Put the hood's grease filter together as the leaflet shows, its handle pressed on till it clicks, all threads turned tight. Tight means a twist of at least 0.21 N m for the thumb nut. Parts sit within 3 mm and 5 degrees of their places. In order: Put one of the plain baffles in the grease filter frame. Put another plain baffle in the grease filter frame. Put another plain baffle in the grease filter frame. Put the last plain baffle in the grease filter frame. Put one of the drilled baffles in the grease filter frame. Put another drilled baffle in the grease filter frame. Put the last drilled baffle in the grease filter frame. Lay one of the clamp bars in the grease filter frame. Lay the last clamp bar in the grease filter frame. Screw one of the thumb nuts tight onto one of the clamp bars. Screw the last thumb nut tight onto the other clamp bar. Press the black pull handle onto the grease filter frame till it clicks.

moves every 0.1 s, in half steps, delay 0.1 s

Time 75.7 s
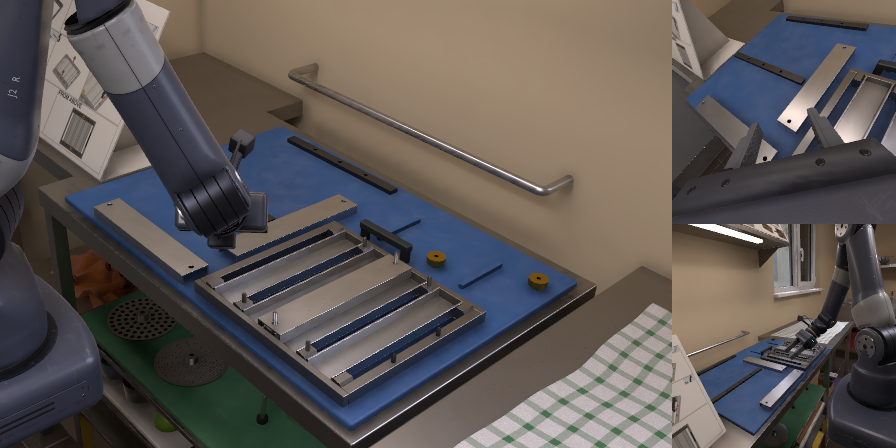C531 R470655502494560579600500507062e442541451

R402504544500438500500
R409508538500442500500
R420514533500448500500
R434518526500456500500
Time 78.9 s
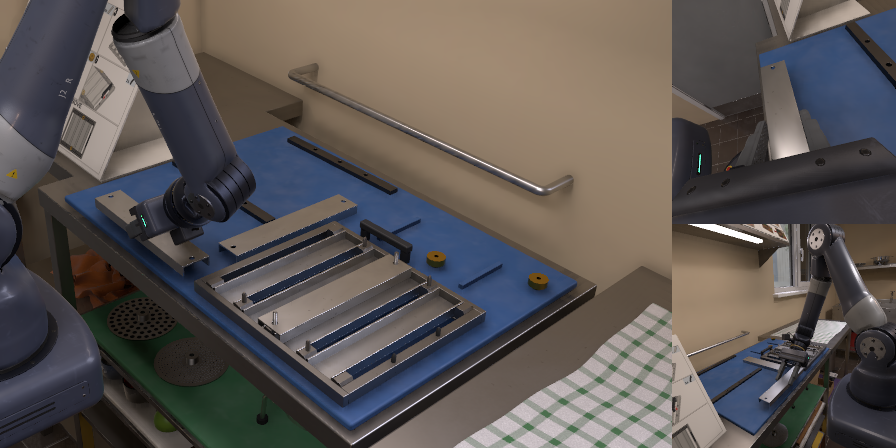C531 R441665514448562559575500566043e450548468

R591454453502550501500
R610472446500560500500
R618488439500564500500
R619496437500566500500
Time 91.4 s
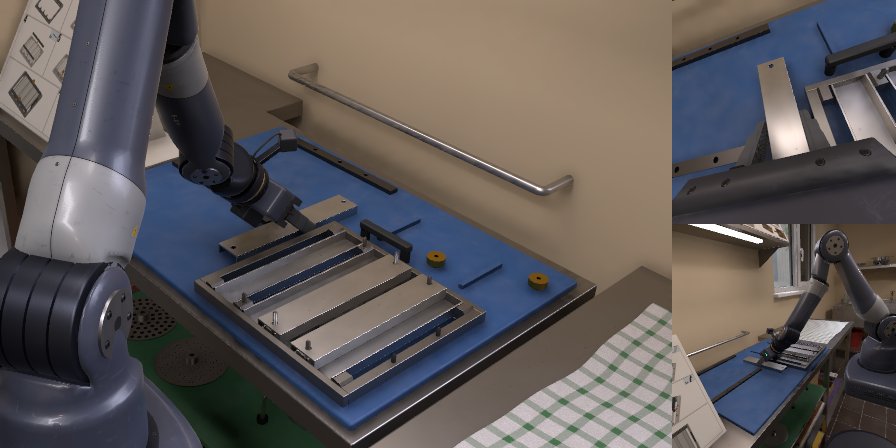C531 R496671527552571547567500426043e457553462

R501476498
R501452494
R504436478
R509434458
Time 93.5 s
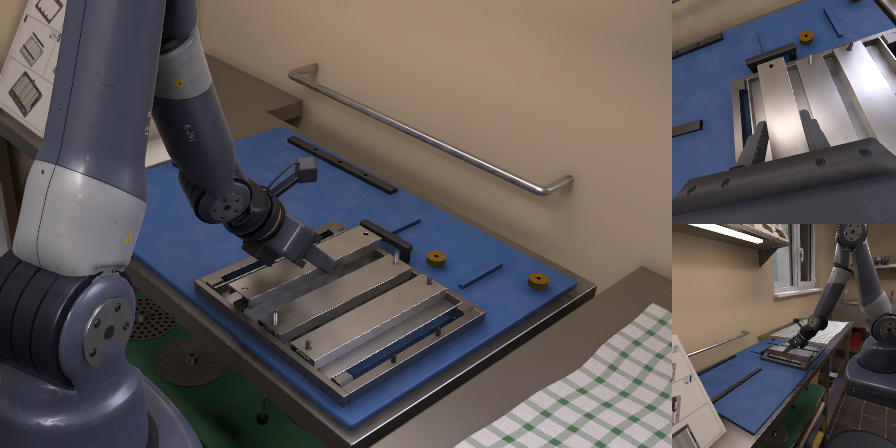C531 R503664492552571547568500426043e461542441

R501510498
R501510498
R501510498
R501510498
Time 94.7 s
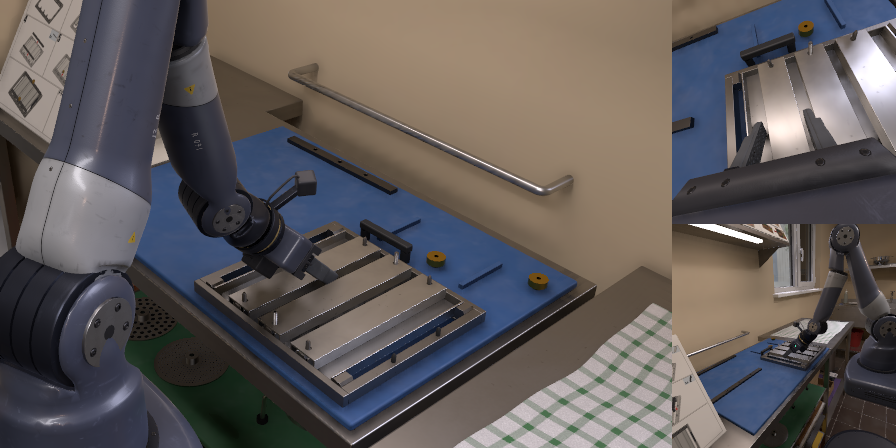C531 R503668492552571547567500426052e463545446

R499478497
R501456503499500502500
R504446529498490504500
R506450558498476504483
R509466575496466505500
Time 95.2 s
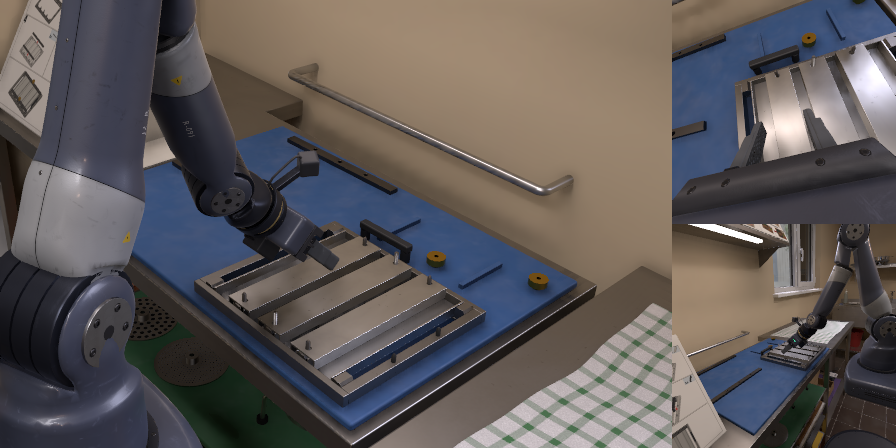C531 R503661495550572548570500428052e459541438

R508482581490462506500
R509492579488462506500
R507492570493464505500
R504494557496468503500
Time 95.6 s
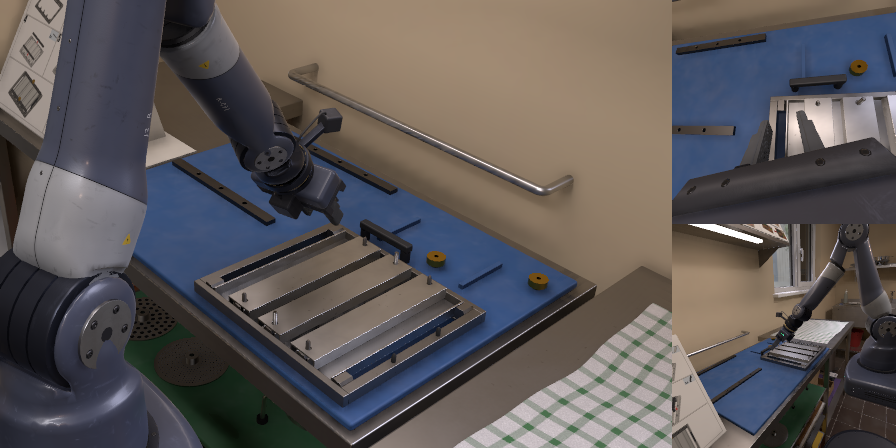C531 R505657512533577555586500449035e462542439

R503494555499468502500
R504496557497464501500
R506498571497452501500
R507498588502442501500
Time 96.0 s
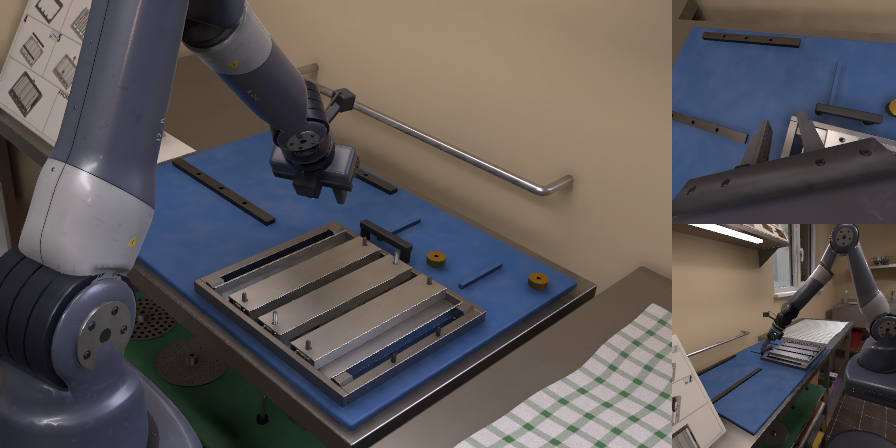C531 R506656525517579559596500473035e467545444

R507498596506436501500
R506496598513436502500
R507496601518440504500
R508496599522444506500
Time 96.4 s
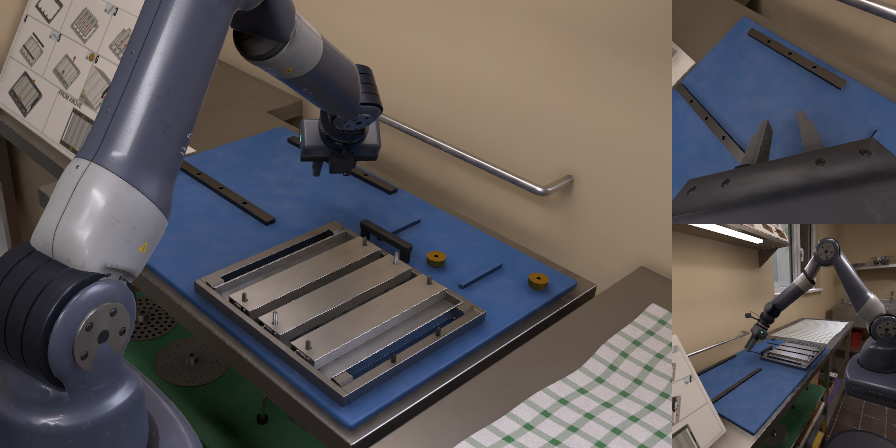C531 R507656545488577563598500518035e477556455

R506496594523450509500
R507498588522456510500
R506502580521464512500
R507508570518472513500
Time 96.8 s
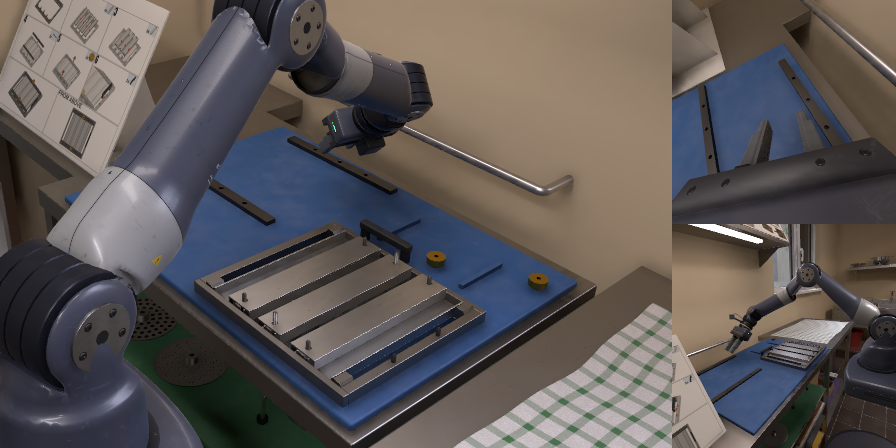C531 R509655566460566563585500553035e489576469

R506512558515480511500
R504520548511484510500
R502528534508490506500
R501530521506496505500
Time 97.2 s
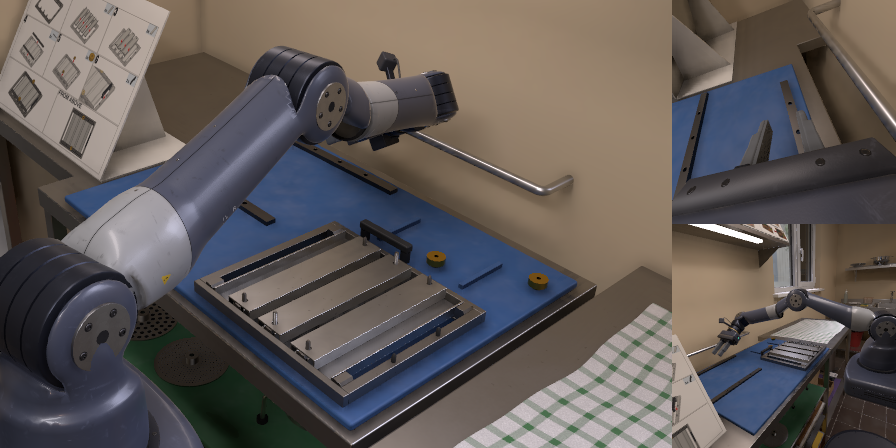C531 R510659580444556561574501568035e496602478

R503516508
R502504501
hold
R499498497
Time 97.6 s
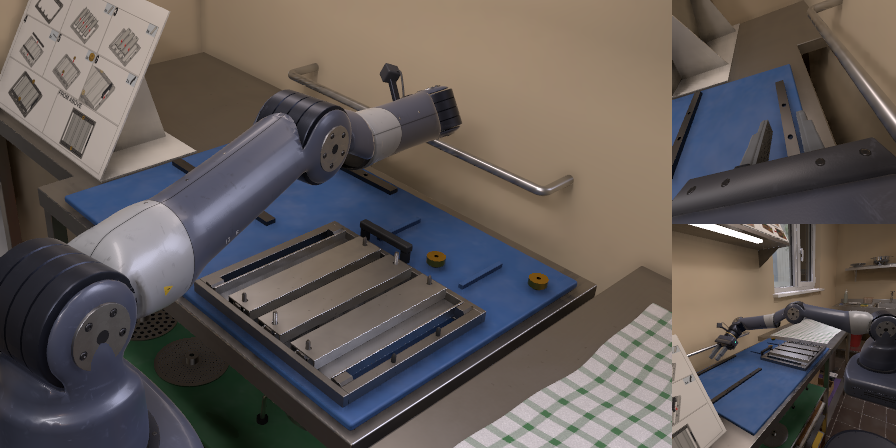C531 R510663583441553561572501569035e497613480

hold
R499500497
R499512497
R498524499
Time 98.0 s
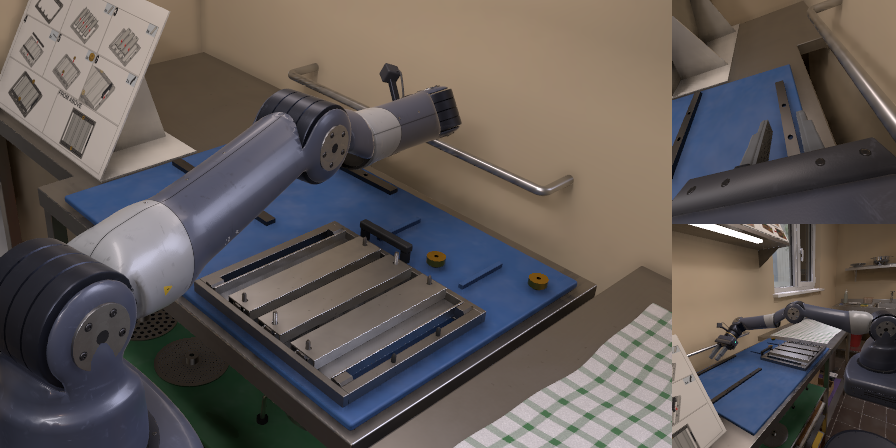C531 R510663583441553561572500569035e497613480

R498530499501500498500
R499528497
R499520497
R499514497
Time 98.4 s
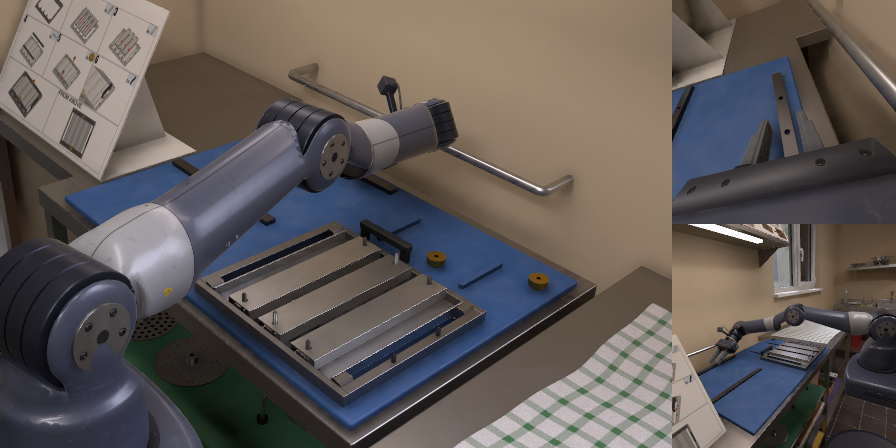C531 R510669583442553561572500569035e497616480

R499506497
hold
R499498497500500500473
hold
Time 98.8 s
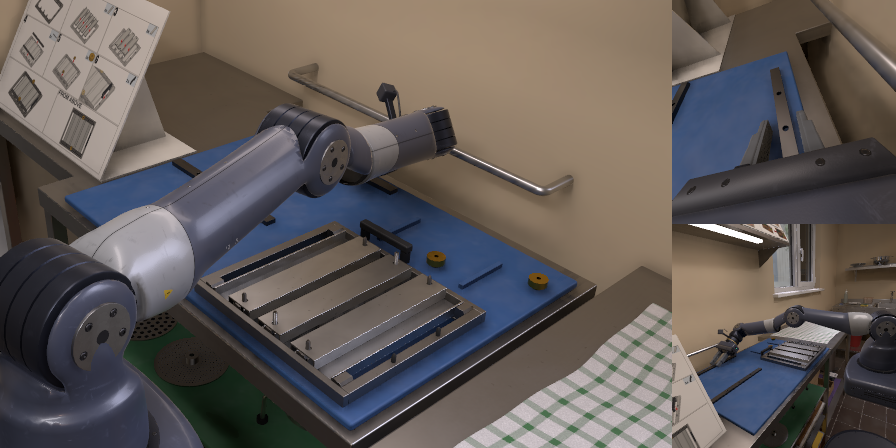C531 R510671583442553561572500569035e497617480

hold
hold
hold
hold
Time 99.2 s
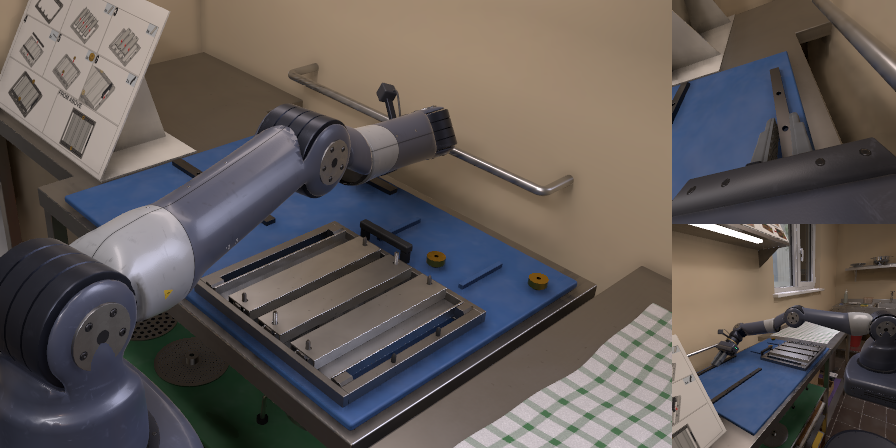C531 R510671583442553561572500569018e497617480

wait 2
R500472496
R502446490
R507428466
R514430438
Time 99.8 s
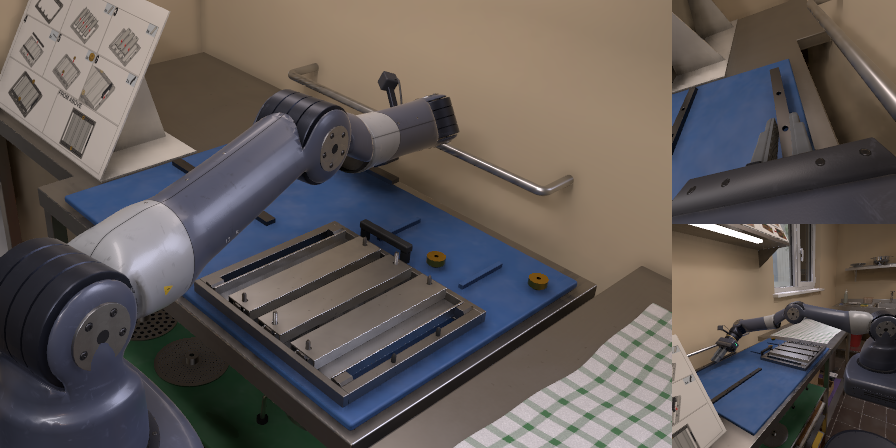C531 R510665582442553561572500569018e497613480

R521444410
R522466389
R526482375
R527492373500500500500
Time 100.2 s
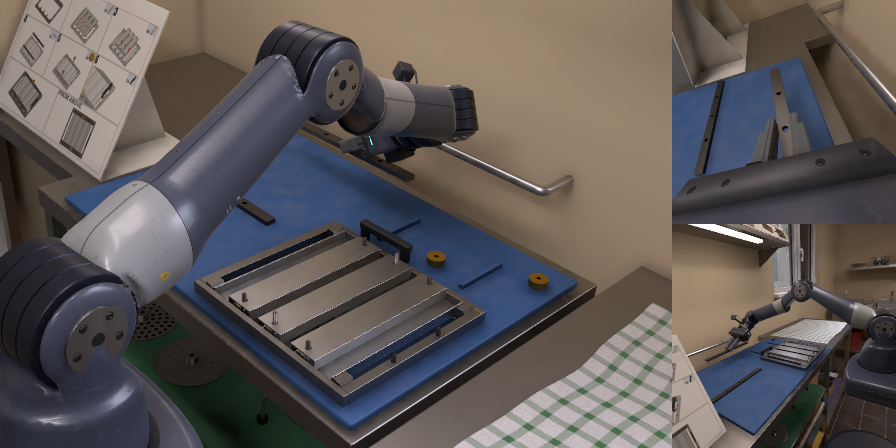C531 R515655562442553562573500569018e498589470

R528498372
R527498373499500502500
R527498373
R526498375500500500500
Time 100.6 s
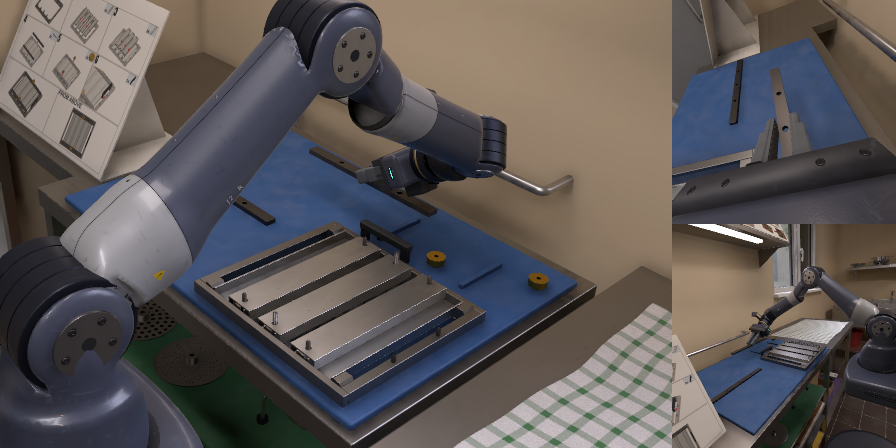C531 R521655535442553562573500568018e501575456

R524500381
R524504390
R521506401
R518508416
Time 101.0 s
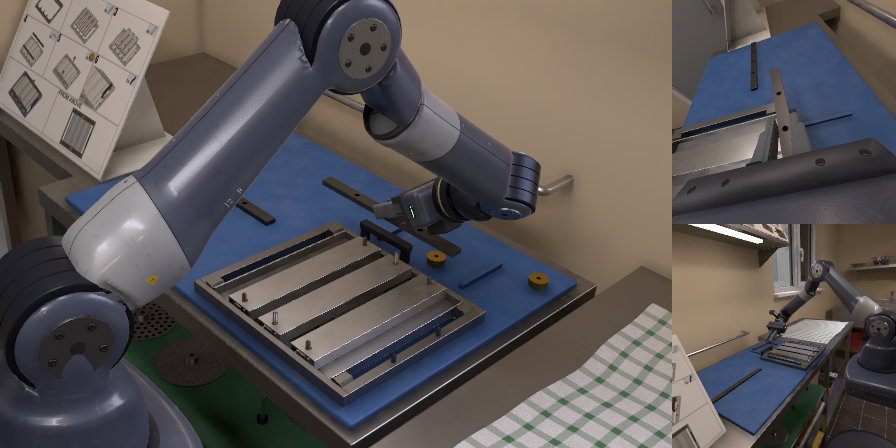C531 R526655510443553563574500568018e505568443

R513514435500500500500
R510518456
R504512478
hold
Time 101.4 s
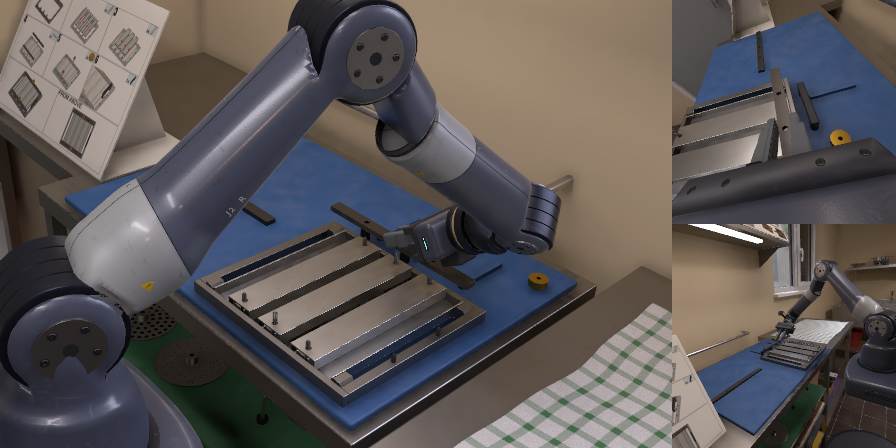C531 R529658498443553563574500568018e508567436

hold
R498498499
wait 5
R496498498
R496502500499502502500
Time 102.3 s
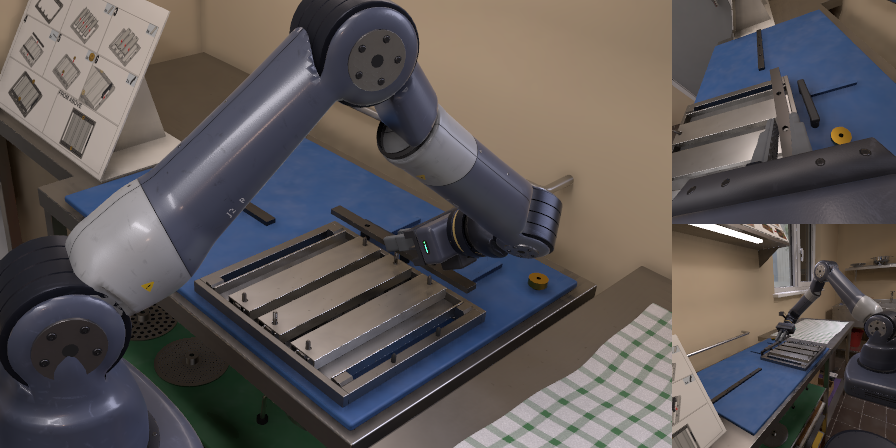C531 R529659498443553562574500568018e508568436

R497504501497502501500
R498506499
R498506499
R498508499
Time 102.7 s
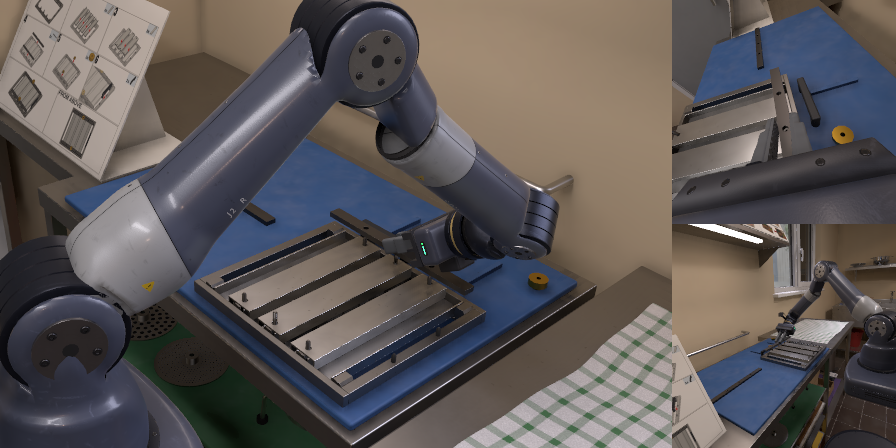C531 R528660498443554562574501567018e508568436

R499508497
R499508497
R499508497
R498506499
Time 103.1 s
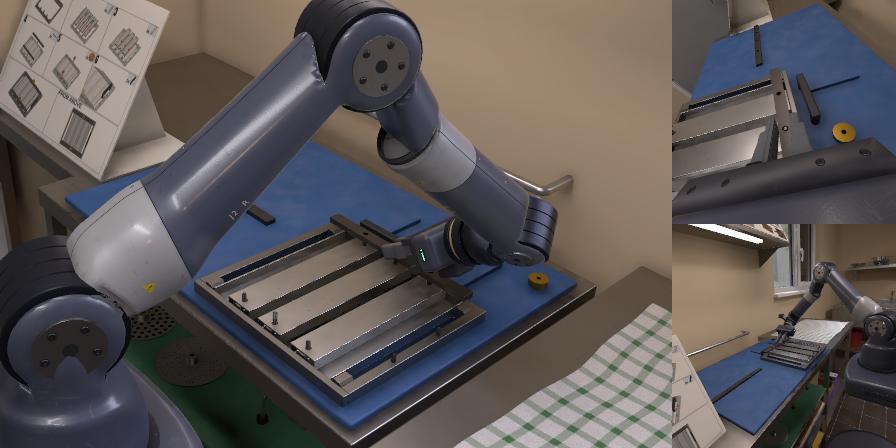C531 R528662498443554562574501567018e509569437

R498506499
R499506497
R499506497
hold
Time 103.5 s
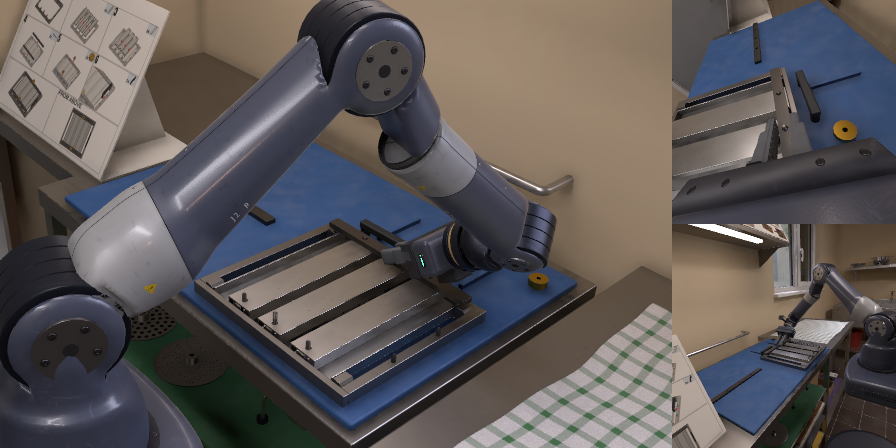C531 R528664498443554562574501567018e510571437

R498498499500500500510
R498498499500500500508
hold
hold
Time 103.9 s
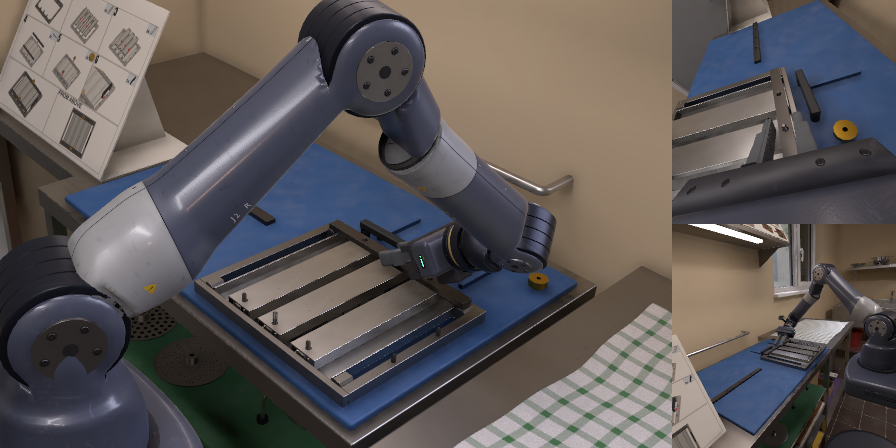C531 R528665498443554562574501567026e510571437

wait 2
R496474498
R491452505
R466452526501500498500
R438466550501500498510
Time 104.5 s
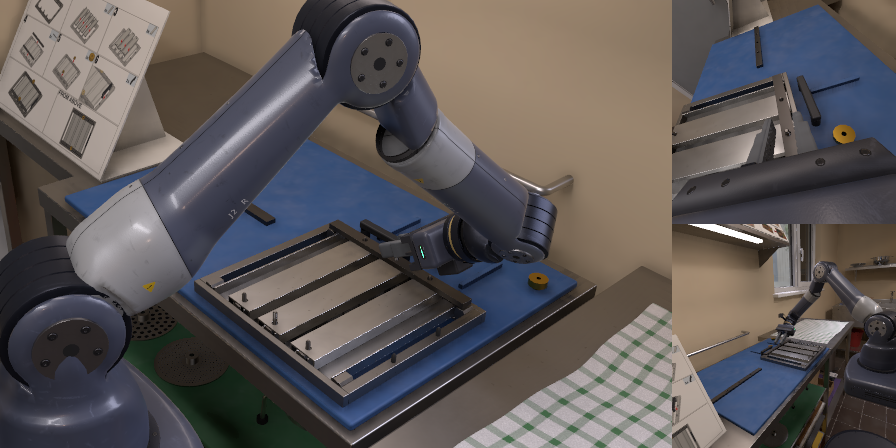C531 R528660499443554562574501567026e508568437

R419478568
R411488575498500499500
R405494579
R404498581
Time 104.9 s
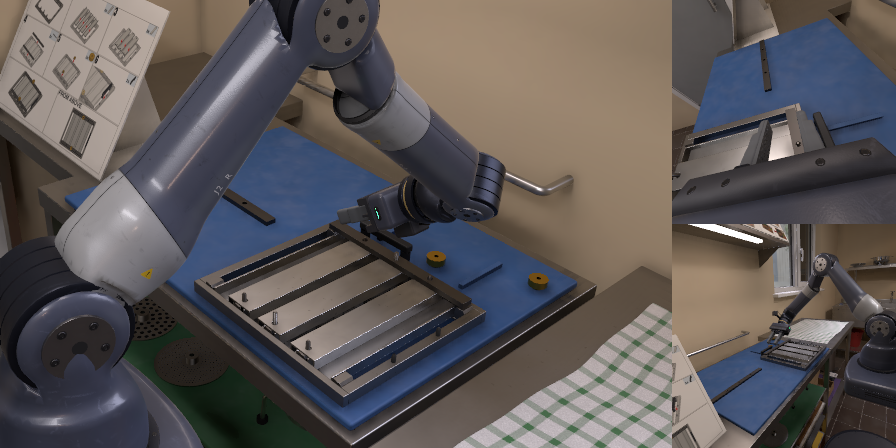C531 R512655512443554562574501567036e497561443

R404498581501500498500
R405498579499500497500
R406498577
R406500577
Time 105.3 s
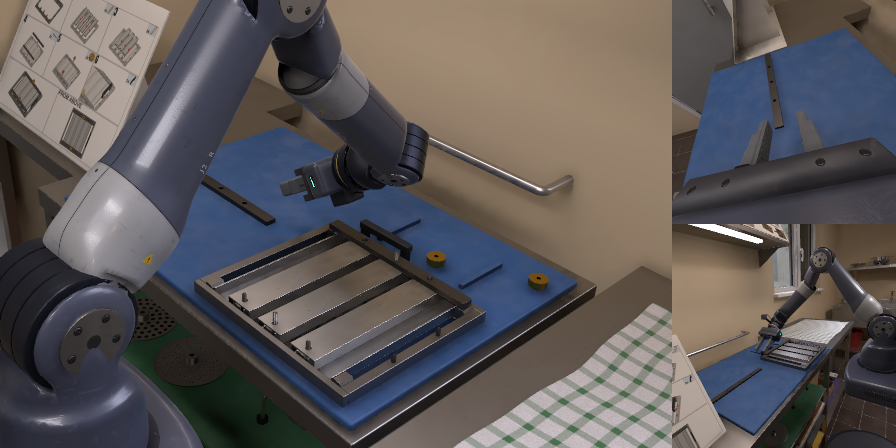C531 R491655530444556561574500567036e486559453

R409502574501500498500
R416506569
R430512558
R444518548500500500500
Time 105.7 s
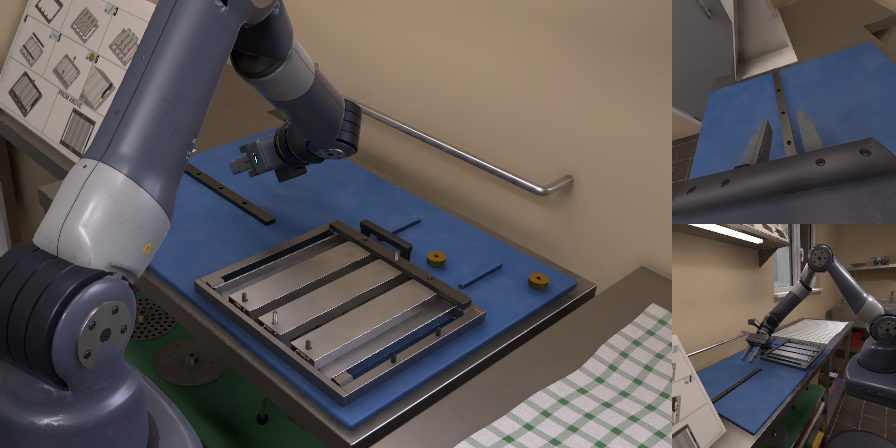C531 R472656546445557561574500567036e476560461

R462526533
R475528519
R488518507501500498500
hold
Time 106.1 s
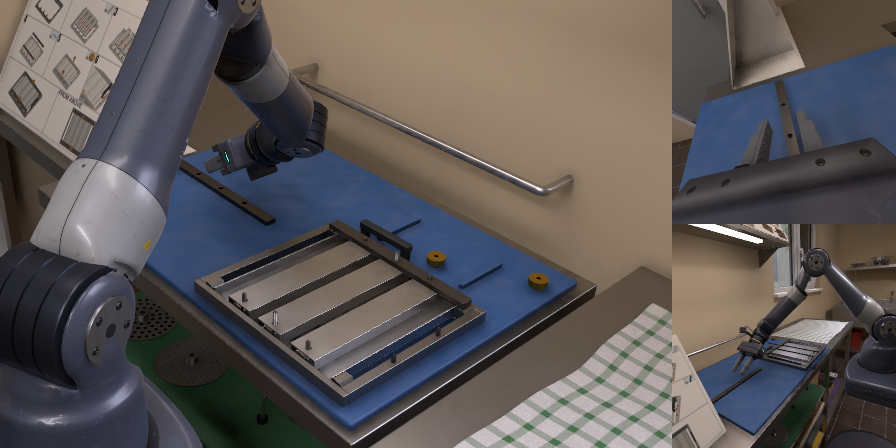C531 R462661554445557561574500567036e472564468

R502498496500500500500
hold
R502500496
R502510496
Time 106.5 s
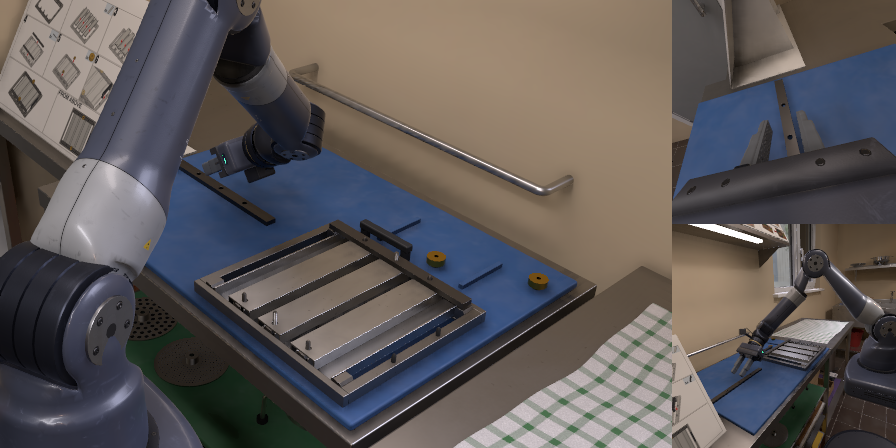C531 R462662555445557561574500567036e472564469

R503522495
R502528496
R501526498
R499522497
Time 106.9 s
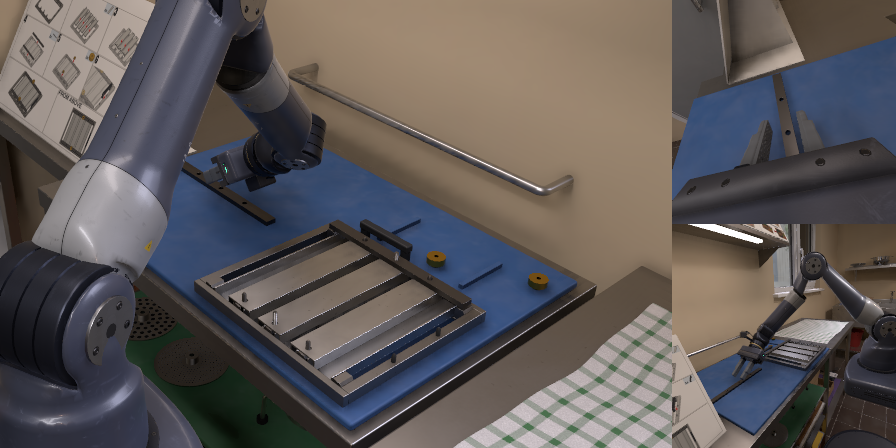C531 R462667554445557561574500567036e473568471

R500514496
hold
R501500498
R501500498500500500472
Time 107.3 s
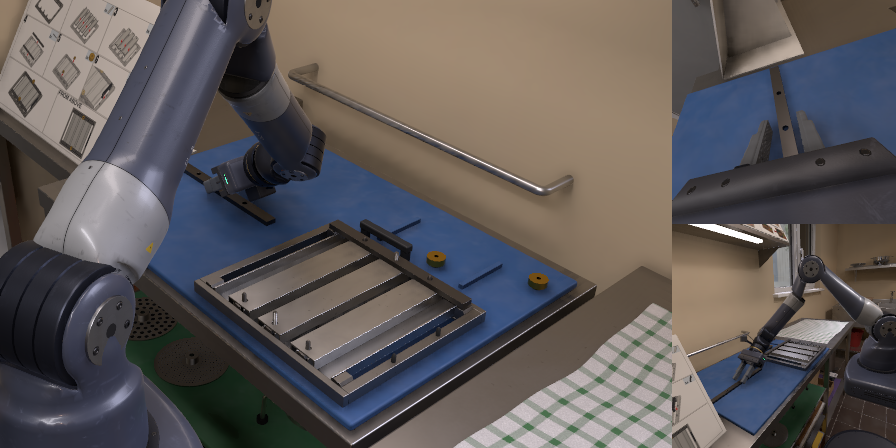C531 R462670554445557561574500568036e474569472

R499498497
hold
hold
hold
